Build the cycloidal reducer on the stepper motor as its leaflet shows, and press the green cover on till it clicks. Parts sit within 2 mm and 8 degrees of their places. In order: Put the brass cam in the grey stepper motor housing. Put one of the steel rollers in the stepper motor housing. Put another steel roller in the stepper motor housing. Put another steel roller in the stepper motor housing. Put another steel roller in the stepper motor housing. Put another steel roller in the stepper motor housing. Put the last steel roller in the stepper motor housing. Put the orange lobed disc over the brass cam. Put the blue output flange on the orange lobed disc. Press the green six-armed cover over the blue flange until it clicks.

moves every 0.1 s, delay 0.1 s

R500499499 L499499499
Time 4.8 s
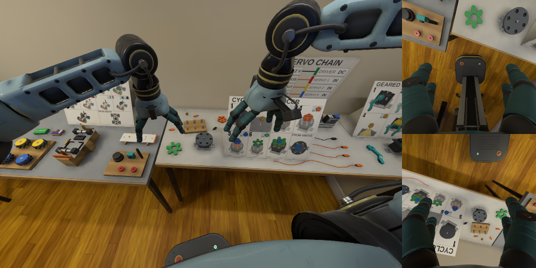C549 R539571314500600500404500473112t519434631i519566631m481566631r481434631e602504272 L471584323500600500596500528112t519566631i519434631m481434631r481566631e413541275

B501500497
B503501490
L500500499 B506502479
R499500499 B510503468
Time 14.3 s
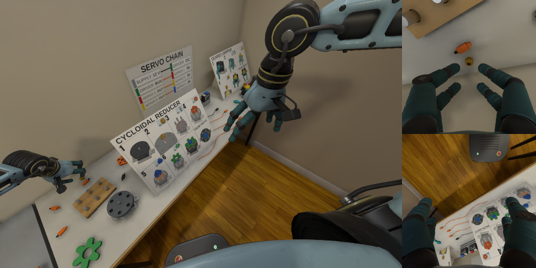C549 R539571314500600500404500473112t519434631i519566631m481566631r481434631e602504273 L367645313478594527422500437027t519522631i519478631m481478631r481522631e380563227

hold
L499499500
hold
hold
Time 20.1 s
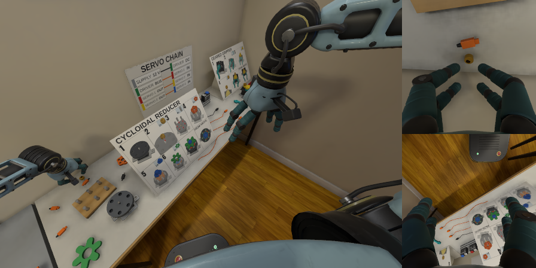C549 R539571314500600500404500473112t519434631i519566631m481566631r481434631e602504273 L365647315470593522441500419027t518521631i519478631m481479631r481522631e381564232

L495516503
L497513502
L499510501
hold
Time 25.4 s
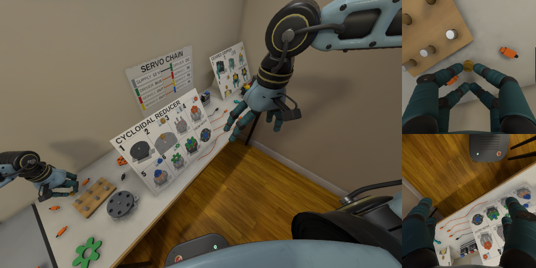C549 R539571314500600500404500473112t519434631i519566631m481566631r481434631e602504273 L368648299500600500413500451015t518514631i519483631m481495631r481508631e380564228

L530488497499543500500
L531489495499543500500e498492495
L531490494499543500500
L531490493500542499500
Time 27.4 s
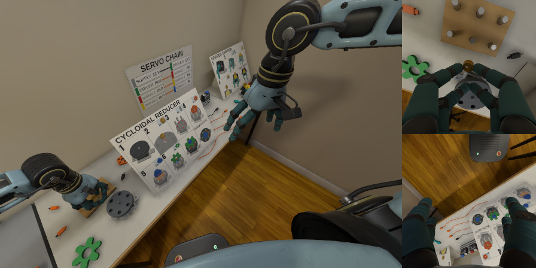C549 R538570314500600500404500473112t519434631i519566631m481566631r481434631e602504273 L412635285500600500529500596015t518514631i519483631m481495631r481508631e378559220

L521493488500543500500t500499500i500505498
L520493488500543500500
L519493488500543500500
L519493489500542500500
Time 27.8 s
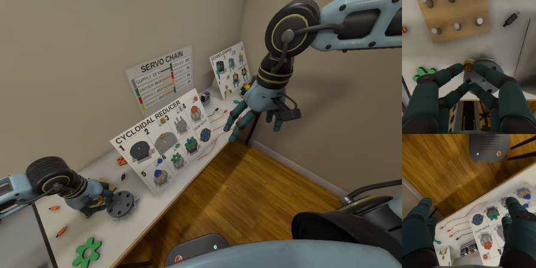C549 R538571314500600500404500473112t519434631i519566631m481566631r481434631e602504273 L418633282499600500569500572015t518515632i519484631m481495631r481508631e378559219

L518493489499542500500
L518493490499543500500
L517494491499543500500
L516496492500542500500
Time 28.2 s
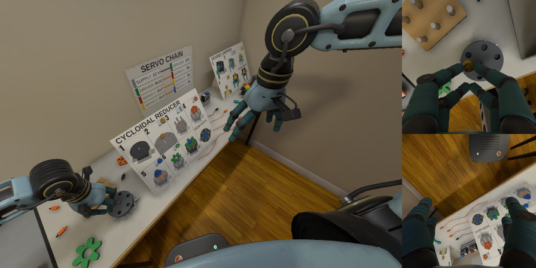C549 R538571314500600500404500473112t519434631i519566631m481566631r481434631e602504273 L423631279499600500594501534015t518515632i519484631m481495631r481508631e378559220

L513500494500537500500
L509503495500530499500
L506503497500519499500
L503502498
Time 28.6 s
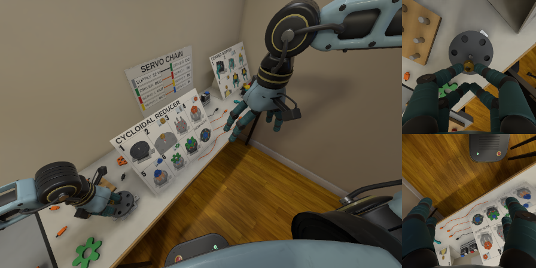C549 R538571314500600500404500473112t519434631i519566631m481566631r481434631e602504273 L427631277500600500600500496015t518515632i519484631m481495631r481508631e378559221

L502501499500504500500t500497499i500503499
hold
hold
hold
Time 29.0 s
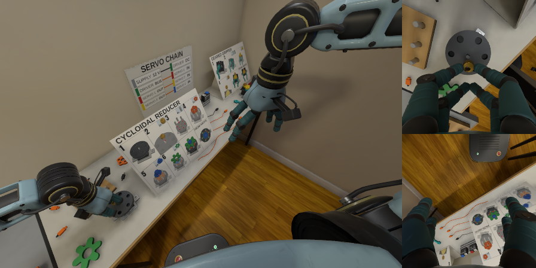C549 R538571314500600500404500473112t519434631i519566631m481566631r481434631e602504273 L428632277500600500599500490015t518515631i519484631m481495631r481508631e378560221

hold
hold
L500500499
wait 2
L500505503e501499507
L501511507500499500500
L501514507
L501513504
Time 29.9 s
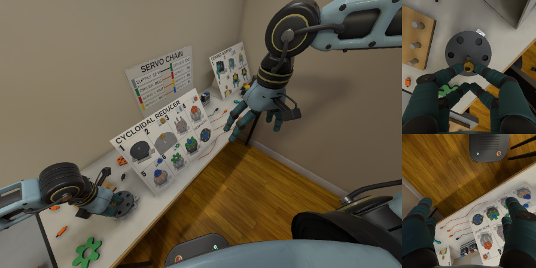C549 R538571315500600500404500473112t519434631i519566631m481566631r481434631e602504273 L428633278500600500600500490015t518515631i519484631m481495631r481508631e378559223

L501510501
L500507500
L500506499
L500504499
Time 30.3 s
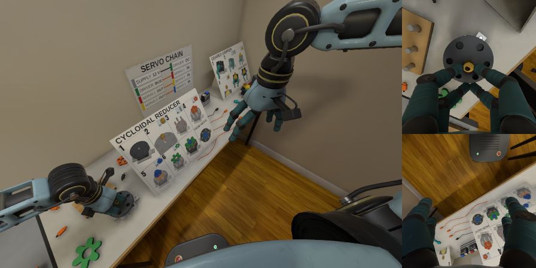C549 R538571314500600500404500473112t519434631i519566631m481566631r481434631e602504273 L428637279500600500600500491015t518515631i519484631m481495631r481508631e379560224

L500503499
hold
hold
hold
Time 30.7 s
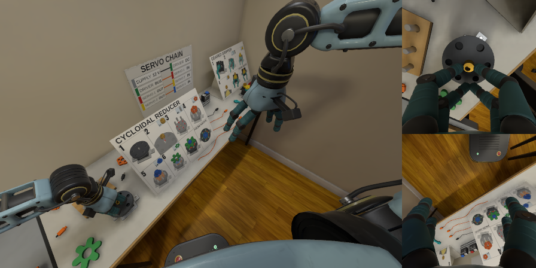C549 R538571314500600500404500473112t519434631i519566631m481566631r481434631e602504273 L428638279500600500600500491015t518515631i519484631m481495631r481508631e379561225

L501502499
L501504500
L501505500
L500504500
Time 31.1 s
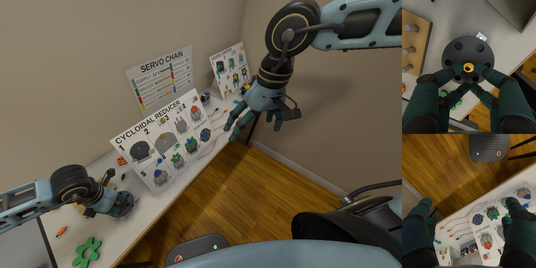C549 R538571314500600500404500473112t519434631i519566631m481566631r481434631e602504273 L428638279500600500600500491015t519515631i519484631m481495631r481508631e379561225

L500503499
hold
hold
Li500502500m500502499r500497499
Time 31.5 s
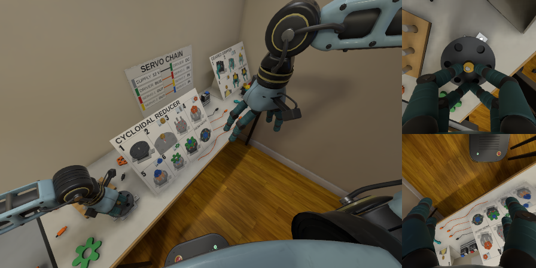C549 R538571314500600500404500473112t519434631i519566631m481566631r481434631e602504273 L428639279500600500600500491015t519515631i519484631m481495631r481508631e379561225

L500499499t500499500i500501500m500501500r500499500
Lt500501500i500499500m500499500r500501500
L500497499t500504500i500497500m500497500r500503500
L498490499500499500500t500505500i500495500m500495500r500505500
L494484498499497500500t500506500i500494500m500486500r500510500
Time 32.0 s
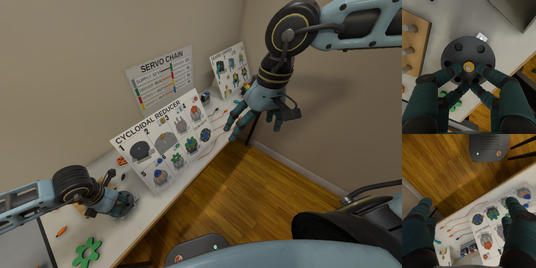C549 R538571314500600500404500473112t519434631i519566631m481566631r481434631e602504273 L428639279500600500600500491019t519517632i519482631m481493631r481510631e379561225

L480485498497492500500t500502500i500499500m500488500
L465492496495487500500
L450500496493482500500i500502500
L440507495491478500500
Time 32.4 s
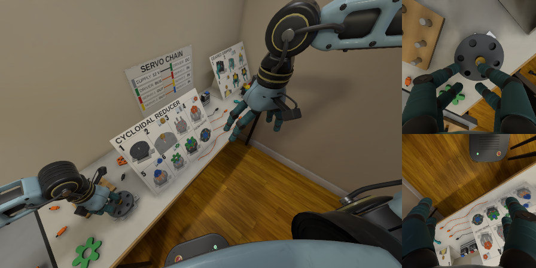C549 R538571314500600500404500473112t519434631i519566631m481566631r481434631e602504273 L423635279500600498600500497025t519521632i519479631m481482632r481519631e378560221

L435512495490477499500
L435514495490477499500
L446516496492481499500
L459516496495485500500
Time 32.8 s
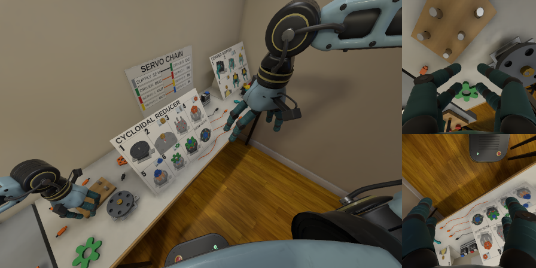C549 R539571315500600500404500473112t519434631i519566631m481566631r481434631e602504273 L404638277503599488598499521024t519520632i519480631m481481632r481519631e378559216

L475512497497491500500
hold
hold
hold
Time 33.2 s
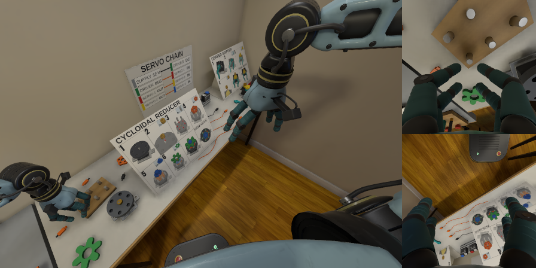C549 R539571314500600500404500473112t519434631i519566631m481566631r481434631e602504273 L394643276506598484594500534024t519520632i519480631m481480632r481519631e378559216

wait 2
L501505500
L502511501
L502515501
L502514501
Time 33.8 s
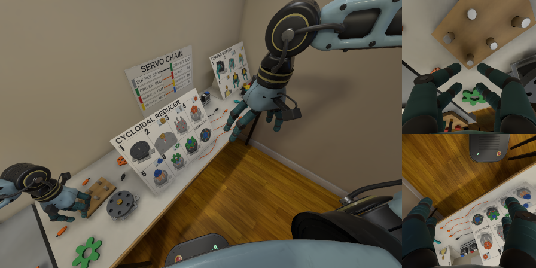C549 R539571314500600500404500473112t519434631i519566631m481566631r481434631e602504273 L393643276506598484594500534024t519520632i519480631m481480632r481519631e378559216

L501510500
hold
hold
hold
